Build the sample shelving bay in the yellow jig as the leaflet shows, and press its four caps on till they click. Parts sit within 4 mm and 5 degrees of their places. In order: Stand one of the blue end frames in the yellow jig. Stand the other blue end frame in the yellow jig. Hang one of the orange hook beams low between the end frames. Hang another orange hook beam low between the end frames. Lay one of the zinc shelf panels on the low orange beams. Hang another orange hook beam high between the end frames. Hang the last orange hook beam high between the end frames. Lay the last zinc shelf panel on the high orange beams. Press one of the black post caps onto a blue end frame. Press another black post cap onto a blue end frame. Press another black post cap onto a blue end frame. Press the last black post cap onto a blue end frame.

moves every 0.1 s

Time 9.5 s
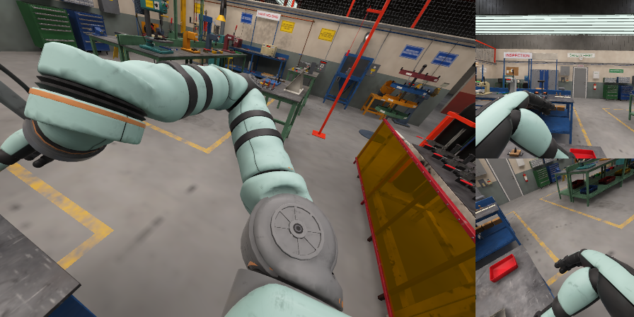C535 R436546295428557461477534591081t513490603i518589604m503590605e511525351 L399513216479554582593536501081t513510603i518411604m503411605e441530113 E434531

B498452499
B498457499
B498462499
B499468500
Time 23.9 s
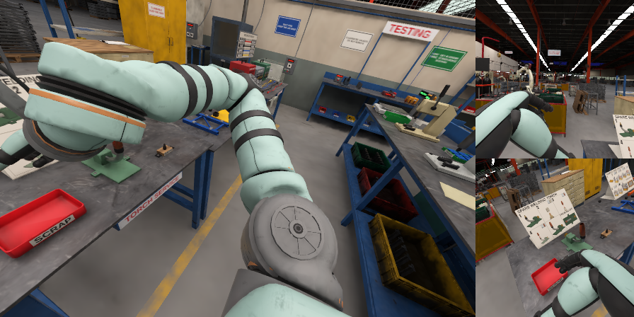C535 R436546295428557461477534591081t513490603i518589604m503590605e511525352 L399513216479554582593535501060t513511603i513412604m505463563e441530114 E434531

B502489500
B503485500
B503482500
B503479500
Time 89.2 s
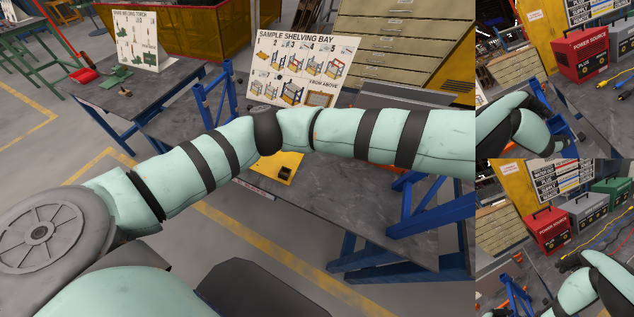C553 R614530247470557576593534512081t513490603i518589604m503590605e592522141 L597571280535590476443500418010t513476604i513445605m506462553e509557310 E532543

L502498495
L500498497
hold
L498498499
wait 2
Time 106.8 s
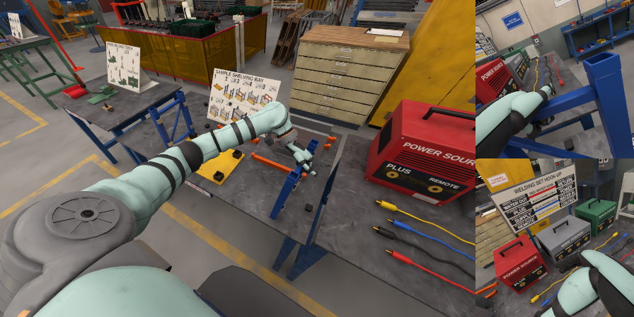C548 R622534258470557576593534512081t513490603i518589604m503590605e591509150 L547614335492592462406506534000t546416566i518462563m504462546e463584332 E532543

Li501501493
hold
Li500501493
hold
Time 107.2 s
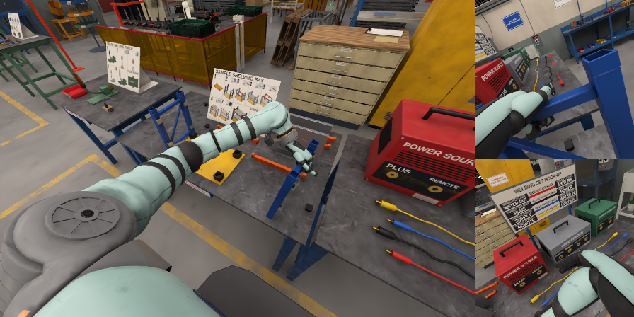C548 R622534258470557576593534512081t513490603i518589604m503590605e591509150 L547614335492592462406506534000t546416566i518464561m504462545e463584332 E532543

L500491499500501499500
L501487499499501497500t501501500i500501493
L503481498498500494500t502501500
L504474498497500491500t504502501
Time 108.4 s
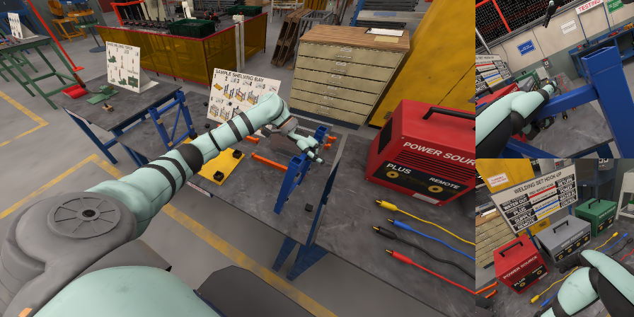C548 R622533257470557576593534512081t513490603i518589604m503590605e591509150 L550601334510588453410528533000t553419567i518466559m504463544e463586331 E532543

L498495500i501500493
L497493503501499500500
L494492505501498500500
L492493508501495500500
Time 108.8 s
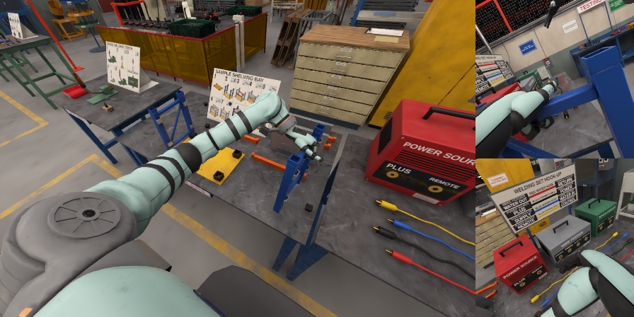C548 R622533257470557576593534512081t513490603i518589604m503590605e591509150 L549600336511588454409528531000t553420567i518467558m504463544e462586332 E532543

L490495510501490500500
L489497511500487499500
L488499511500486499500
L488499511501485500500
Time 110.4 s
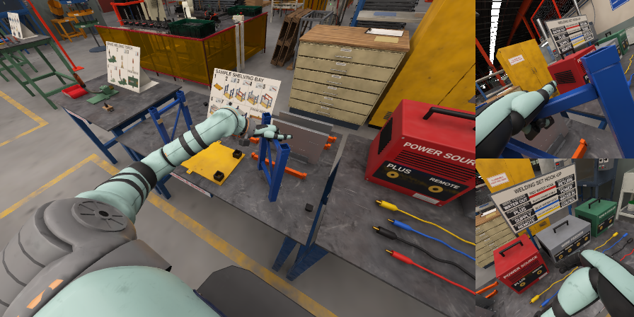C548 R622533258470557576593534512081t513490603i518589604m503590605e591509150 L531603357544588482419530449000t553420567i518467558m504463544e430593323 E532543

L487496508500485501500
L487495508500485500500
L487495508501486501500
L487495508501486501500
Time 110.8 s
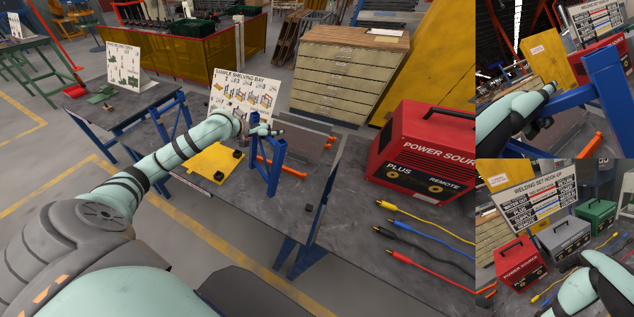C548 R622533258470557576593534512081t513490603i518589604m503590605e591509150 L526603362547588492433530432000t553420567i518467558m504463544e426594320 E532543

L487494508500485501500i500500493
L487494508500485501500
L488494508500485501500
L488494507500485501500e504510493
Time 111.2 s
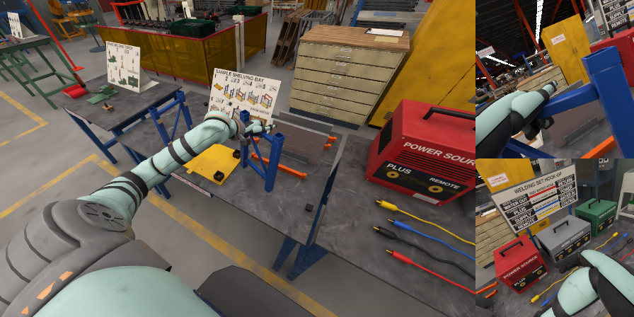C548 R622533258470557576593534512081t513490603i518589604m503590605e591509150 L521602366548588503450530419000t553420567i518467558m504463544e425597318 E532543

L487494507500485501500e505510493
L487494507500485501500e505507496
L488494507500485501500e505506498
L488493506500485501500e506506499
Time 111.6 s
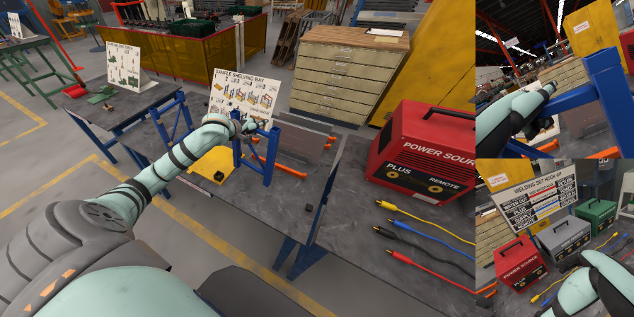C548 R622533258470557576593534512081t513490603i518589604m503590605e592509150 L515601371547587514470530409000t553420567i518467558m504463544e426601314 E532543

L488493506500486502500e507505499
L493495503500491502500e505502500
Le503499502
hold
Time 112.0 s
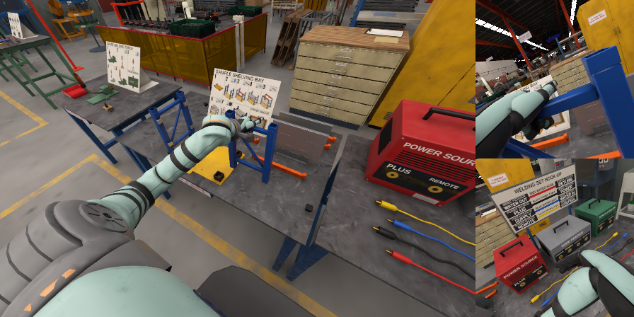C548 R622534258470557576593534512081t513490603i518589604m503590605e592509150 L513601372544588519480530407000t553420567i518467558m504463544e428603314 E532543

L499495498
L498495499500499501500
L494494502500494501500
L489493504499488501500
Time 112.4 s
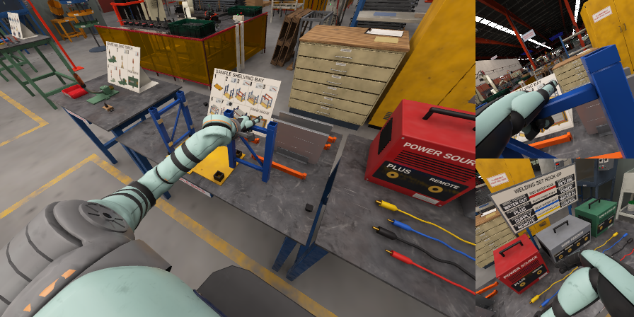C548 R622533258470557576593534512081t513490603i518589604m503590605e592509150 L511600374542588522486530406000t554420567i518467558m504463544e429603314 E532543

L488492505499485501500
L488492506500485501500
L487492506500485501500
L487492506500484501500
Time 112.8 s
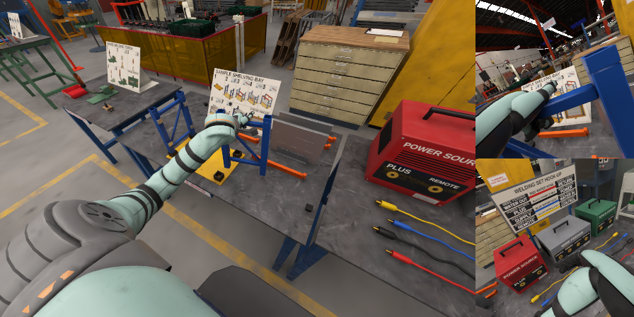C548 R622533258470557576593534512081t513490603i518589604m503590605e591509150 L506599377536588531508530405000t554420567i518467558m504463544e433605313 E532543

L488492506500484501500
L488492505500485501500
L488492505499485501500
L488492505499485501500
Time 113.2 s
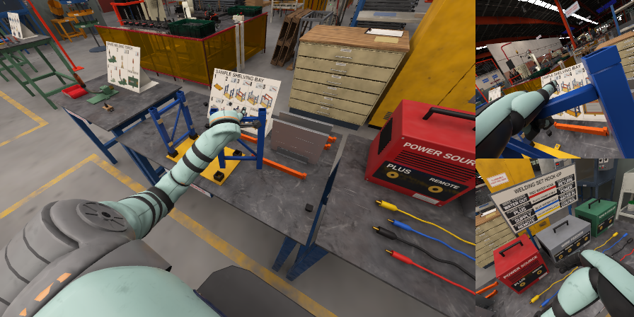C548 R622533258470557576593534512081t513490603i518589604m503590605e591509150 L501597380529588537527530408000t554420567i518467558m504463544e440608312 E532543

L488492504500485501500
L488492504500484501500
L489492505500484501500
L489492505500485501500
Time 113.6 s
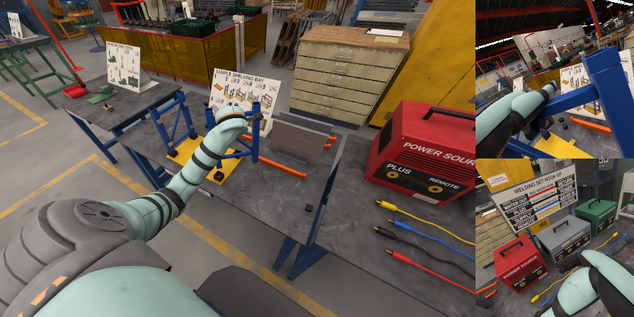C548 R622533258470557576593534512081t513490603i518589604m503590605e591509150 L496596384520588543547530417000t554420567i518467558m504463544e449609312 E532543

L489493504499485501500e517499503
L489493503499485501500
L489493503500484501500
L490493503500484500500
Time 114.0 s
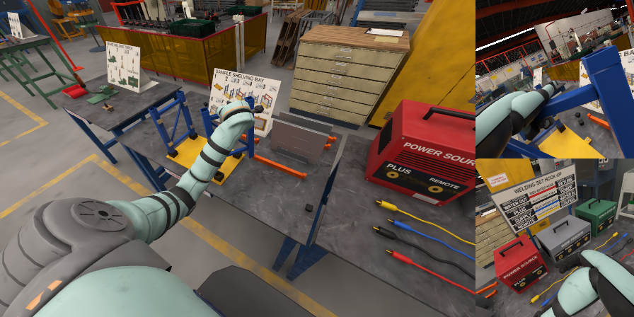C548 R622533258470557576593534512081t513490603i518589604m503590605e591509150 L491594386508588547567530432000t554420567i518467558m504463544e456609312 E532543

L490494503499485500500
L490494503499485501500
L491495502500485501500
L491496502500485500500
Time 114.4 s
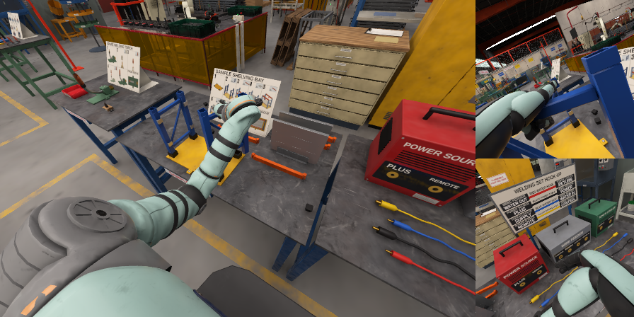C548 R622533258470557576593534512081t513490603i518589604m503590605e591509150 L486594389497588547580530449000t554420567i518467558m504463544e464608313 E532543

L491498502500485500500
L493500501499485501500
L494502501499486501500e513495503
L495503500500487500500
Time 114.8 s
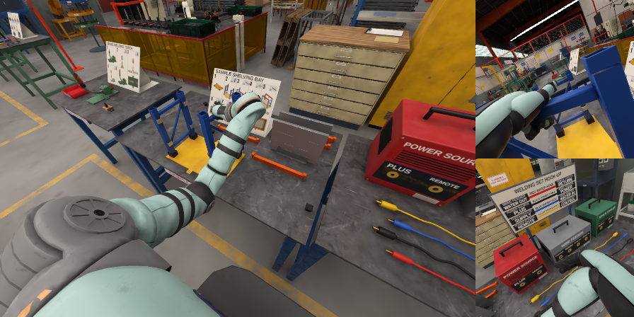C548 R622533258470557576593534512081t513490603i518589604m503590605e591509150 L483597390486588545589531468000t554420567i518467558m504463544e470606313 E532543

L497504500500489500500
L499504499500492500500
L499503498500494500500
L499500498499496499500
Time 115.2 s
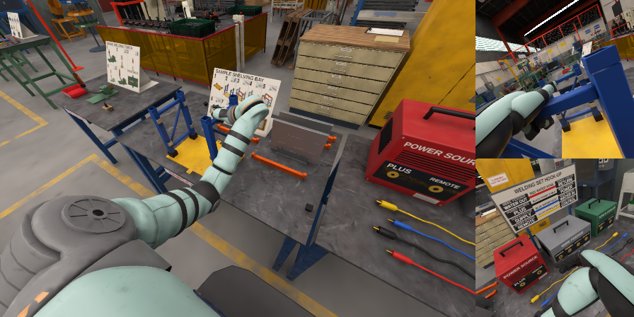C548 R622533257470557576593534512081t513490603i518589604m503590605e591509150 L482600390480588544593531479000t554420567i518467558m504463544e474605313 E532543

hold
hold
hold
hold
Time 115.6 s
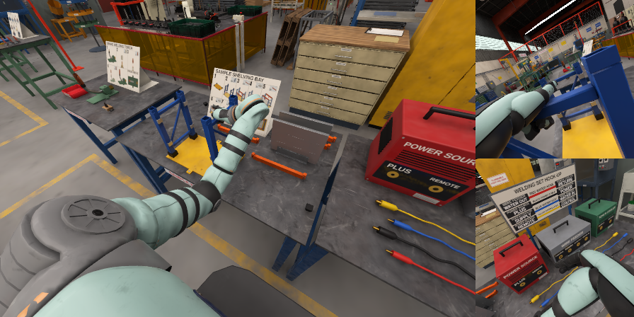C548 R622533257470557576593534512081t513490603i518589604m503590605e591509150 L482600390481588543593531479000t554420567i518467558m504463544e475605313 E532543

L500495497500500499500
hold
hold
L500494498
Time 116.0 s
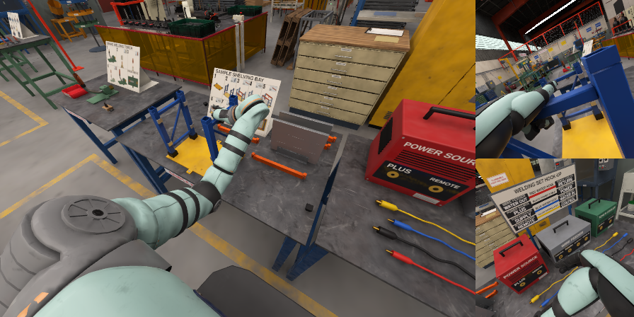C548 R622533257470557576593534512081t513490603i518589604m503590605e591509150 L482600390481588543593530479000t554420567i518467558m504463544e475605312 E532543

hold
hold
L498498499
L497499499
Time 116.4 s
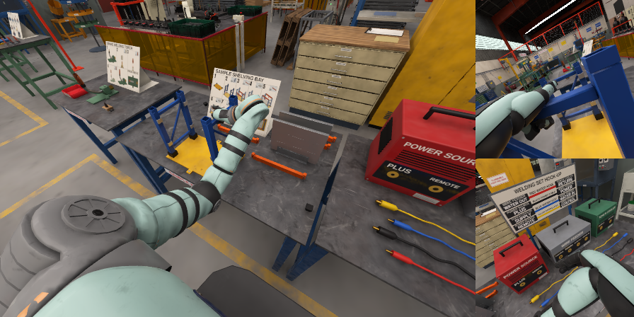C548 R622533257470557576593534512081t513490603i518589604m503590605e591509150 L482601390481588543593531479000t554420567i518467558m504463544e474605313 E532543

L497500500500499499500
L497500500
L497500500
L497500499
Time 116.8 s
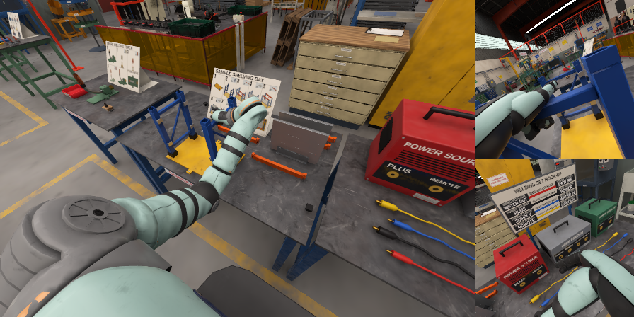C548 R622533257470557576593534512081t513490603i518589604m503590605e591509150 L481603391481588543593530480000t554420567i518467558m504463544e473606312 E532543

L497500499
L497499500
hold
hold
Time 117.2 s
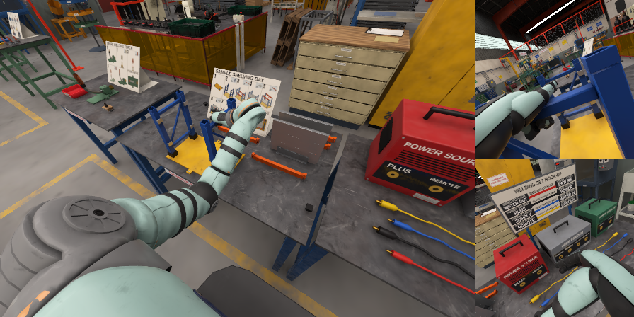C548 R622533257470557576593534512081t513490603i518589604m503590605e591509150 L480604392481588543593530480000t554420567i518467558m504463544e472606312 E532543

hold
L500497498499499499500
L500499498
L499500498
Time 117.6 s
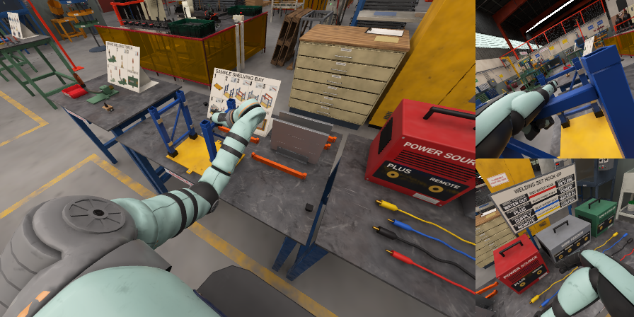C548 R622533257470557576593534512081t513490603i518589604m503590605e591509150 L480605392481588543593530481000t554420567i518467558m504463544e473606312 E532543

L499500498
L500499498
L500498497
hold
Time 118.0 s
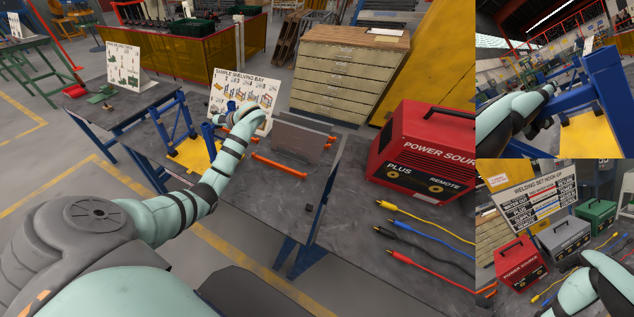C548 R622533257470557576593534512081t513490603i518589604m503590605e591509150 L480607392480588543593530481000t554420567i518467558m504463544e472606312 E532543

L500496498
hold
hold
L500497498500500500500
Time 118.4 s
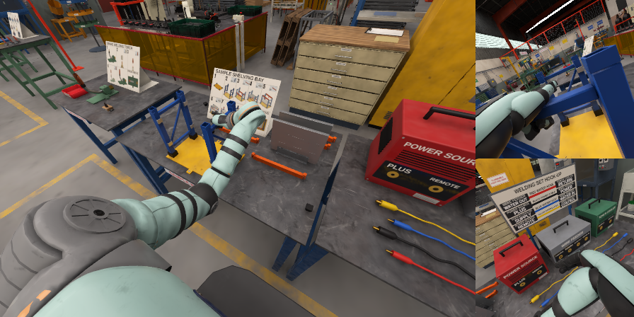C548 R622533257470557576593534512081t513490603i518589604m503590605e591509150 L480607392480588543593530481000t554420567i518467558m504463544e472607312 E532543

L501499497501500500500
L501501497501500500500
L502503497501500501500
L502504496
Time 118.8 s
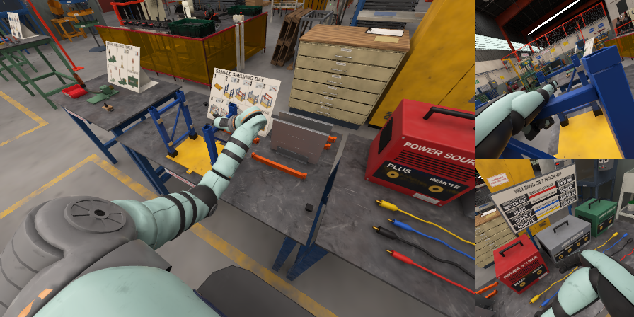C548 R622533257470557576593534512081t513490603i518589604m503590605e591509150 L481610392479587544593532481000t554420567i518467558m504463544e472607311 E532543

L502503496500500500500
L502502497500500500500e497500500
L501500497501500500500
L500498497500500500500
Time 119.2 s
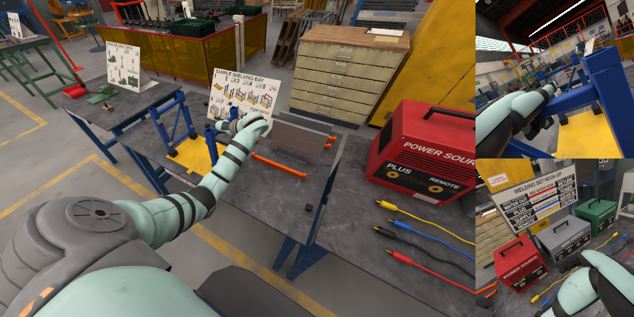C548 R622533258470557576593534512081t513490603i518589604m503590605e591509150 L482613391477586545592534482000t554420567i518467558m504463544e471608310 E532543

hold
hold
L499497499
L499500500501500500500m500497496
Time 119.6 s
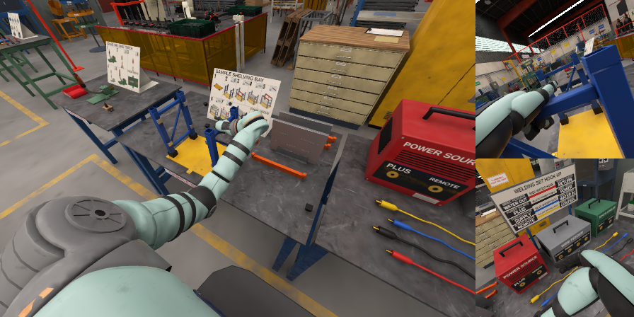C548 R622533258470557576593534512081t513490603i518589604m503590605e591509150 L482613391477586545592534482000t554420567i518467558m504463543e471608311 E532543

Li500498504m500501507
Li500485522m500497528
Li501469529m500477547
Li501471521m500465541
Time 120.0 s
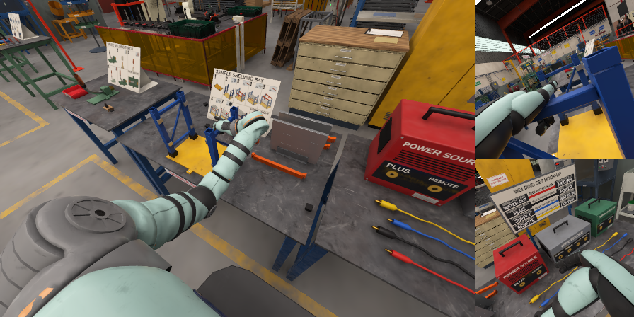C547 R622533258470557576593534512081t513490603i518589604m503590605e591509151 L482612392477586545592534482000t554420567i518448583m504456580e471608311 E532543

L498501500i501481509m500470522
Li501490503m500484507
Lt500499500m500492502
L499500499
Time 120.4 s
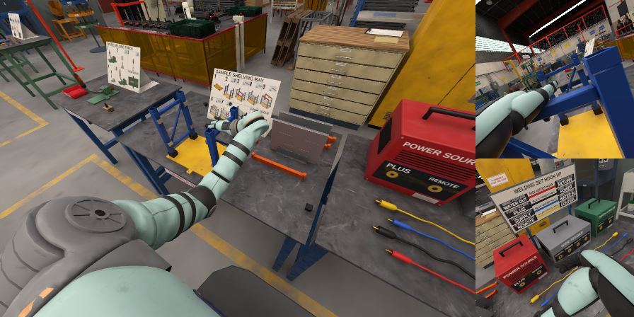C547 R622533258470557576593534512081t513490603i518589604m503590605e591509151 L482612391477586545592534482000t554420567i519433588m504431594e471608311 E532543

L500496499m500498500
L502491499
L505483498
L508477497t500501500
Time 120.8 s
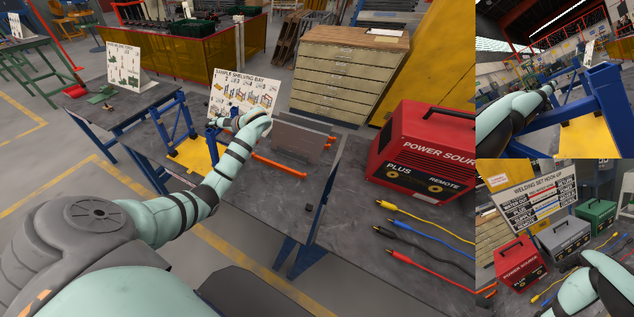C548 R622533258470557576593534512081t513490603i518589604m503590605e591509150 L484607391477586545592534482000t554419567i519433588m504429594e473607311 E532543

L509475497
L509475497
L508476497
L507478498
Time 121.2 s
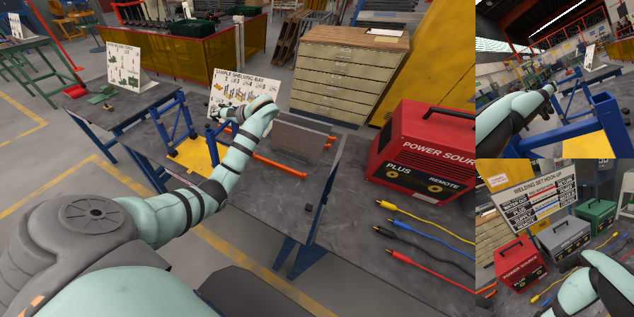C547 R622533258470557576593534512081t513490603i518589604m503590605e591509150 L488598390477586545592534482000t554420567i519433588m504429594e479603313 E532543

L505483498
L502489498
L500495499
hold
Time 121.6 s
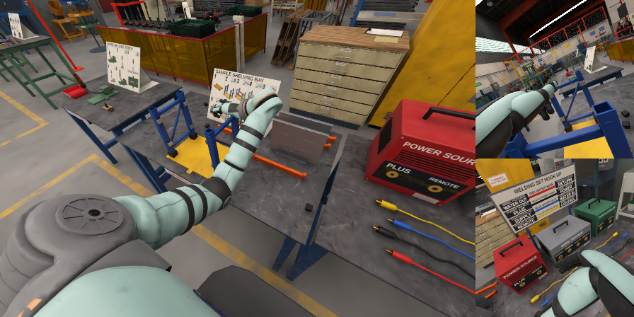C547 R622533258470557576593534512081t513490603i518589604m503590605e591509150 L490593389477586545592534482000t554420567i519433588m504429594e482601313 E532543

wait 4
L498499500
hold
hold
hold
L499499500t502502502i500499502
Lt510517512i499495509m500497502
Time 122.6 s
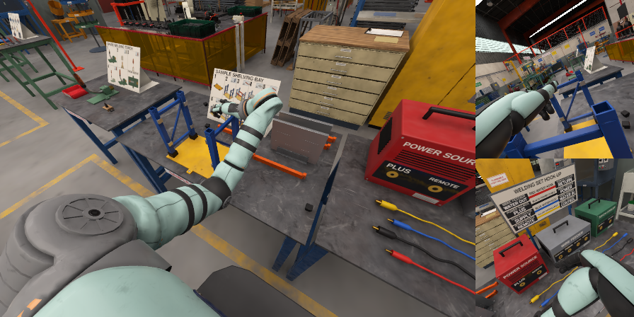C547 R622533258470557576593534512081t513490603i518589604m503590605e591509150 L489594389477586545592534482000t555421568i519432590m504429594e482601314 E532543

Lt505544527i499487515m500494505
Lt482567535i499484513m499485510
Lt453572524i499488506m499485509
Lt455550511i499495502m499491505
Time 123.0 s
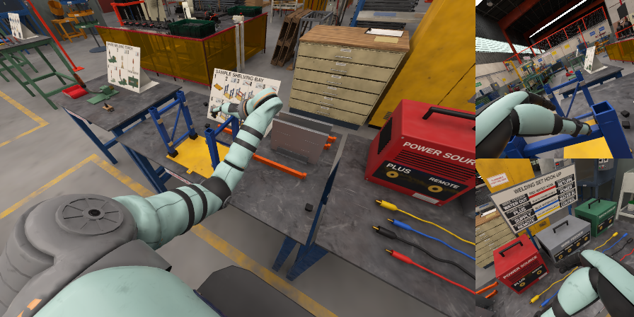C547 R622533258470557576593534512081t513490603i518589604m503590605e591509150 L489594389477586545592534482067t533493606i518414605m503413604e482601314 E532543

Lt471528500i499496500m500495502
hold
Lt495505498
Lt497500500i500501500m500501500
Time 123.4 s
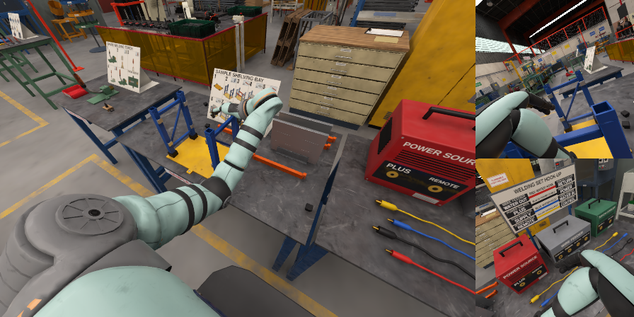C547 R622533258470557576593534512081t513490603i518589604m503590605e591509150 L489594389477586545592534482081t514510603i517412605m503410605e482601314 E532543

L499497498499502500500t498493501i500506501m500506500
L500493497499504501500t499487501i500511500m500512500
L502491494498508502500t500486501m500512500e493502502
L505491491496513502500t500489500i501505499m500511500e490504501
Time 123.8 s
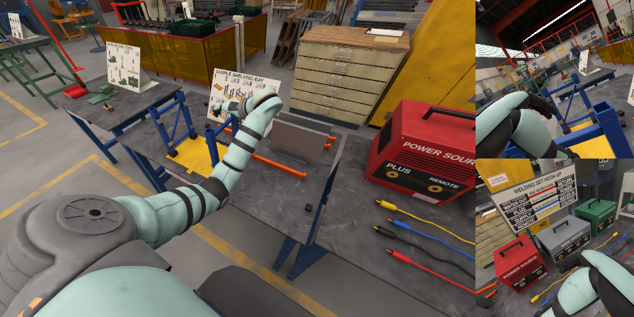C547 R622533258470557576593534512081t513490603i518589604m503590605e591509150 L491591388480587545589535472061t513497605i517425606m503422605e480602314 E532543

L508493490494516503500t500490500i501507499m500512500
L510494490494517503500t500490500i500511500m500512500
L512496490494516503500t500496500i500510500m500505500
L514497491495516503500t500497500i500505500m500505500
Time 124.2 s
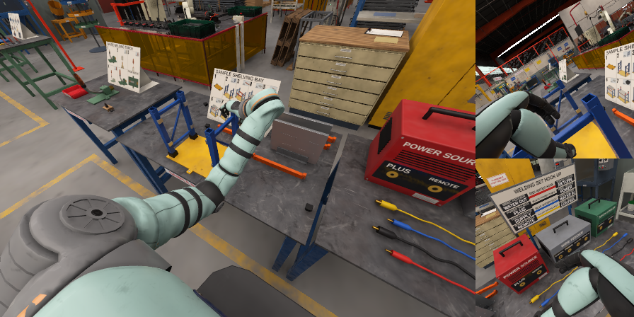C547 R622533258470557576593534512081t513490603i518589604m503590605e591509150 L496589383486590541577536447041t513488605i518435606m504433606e477604313 E532543

L514498492495517503500t500501500i500501500m500501500
L514500492494517503500t501488498i500507499m500505499
L516501493494516503500t500498500i500501500m500501500e495500502
L516502494494516503500t501489498i500507499m500505499
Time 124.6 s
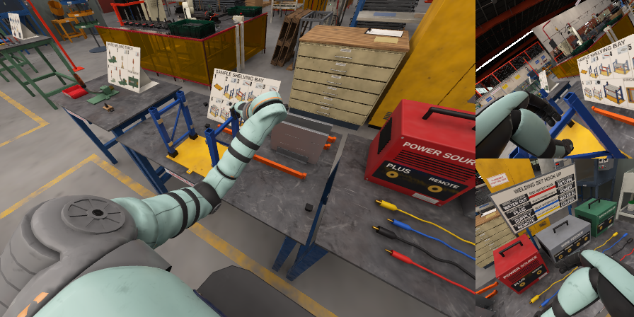C547 R622533258470557576593534512081t513490603i518589604m503590605e591509150 L504590380491593537559535427032t513482604i518439605m504437605e475605313 E532543

L517503495494517503500t500503500i500497500m500499500
L518505496495517502500i500497500m500499500
L518506497495516502500
L519507498494516503500
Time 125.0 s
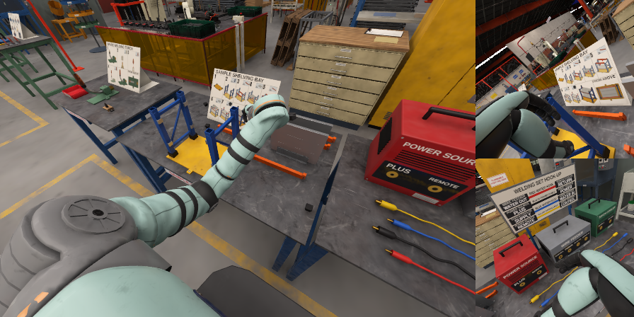C547 R622533258470557576593534512081t513490603i518589604m503590605e591509150 L513593378495595531537530412035t513484604i518437605m504437605e473605314 E532543

L520509499494517503500e493495508
L519511500495517502500e490494510
L519513501495516502500e491494509
L520514502494516503500e493493510
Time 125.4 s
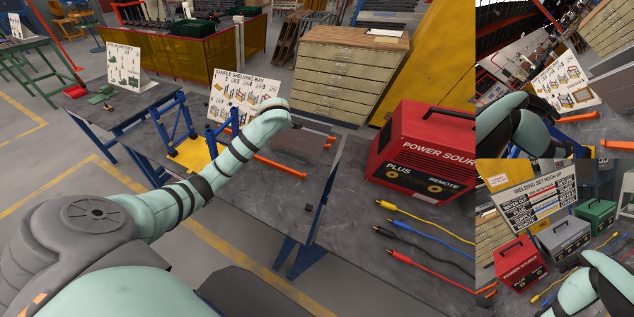C547 R622533258470557576593534512081t513490603i518589604m503590605e591509150 L522599378496597524512524404035t513484604i518436605m504437605e470603317 E532543

L521516503494517503500
L521519504494517502500
L521522505494517502500
L520525506495517502500
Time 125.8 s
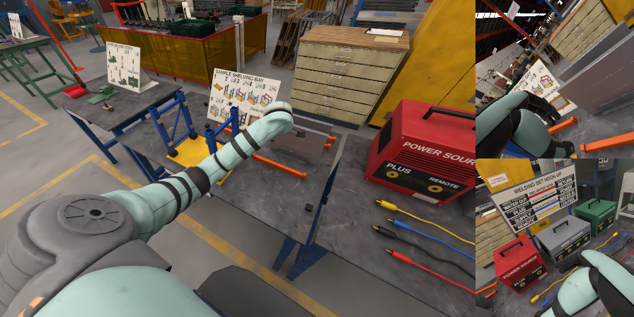C547 R622533258470557576593534512081t513490603i518589604m503590605e591509150 L531607379496599516488516402035t513484604i518436605m504437605e468599322 E532543

L520529507495517502500
L519533508494517502500
L517538507494516502500
L515543507495515502500
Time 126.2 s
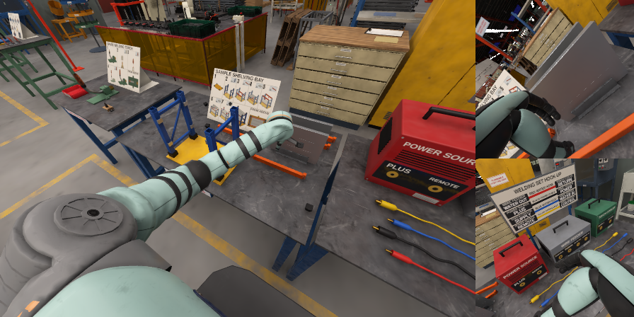C548 R622533258470557576593534512081t513490603i518589604m503590605e591509150 L541625382494599508461505408036t513484604i518436605m504437605e468595324 E532543

L511545507496514501500
L506543505497511500500
L502534503498508500500
L500523501499505500500
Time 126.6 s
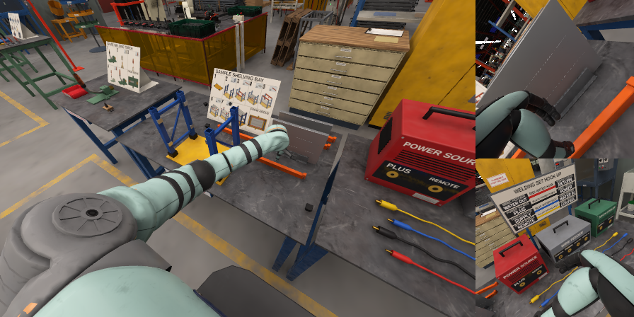C548 R622533258470557576593534512081t513490603i518589604m503590605e591509150 L544643384493600504447500415036t513484604i518436605m504437605e471595324 E532543

L499513500
hold
hold
L499499500
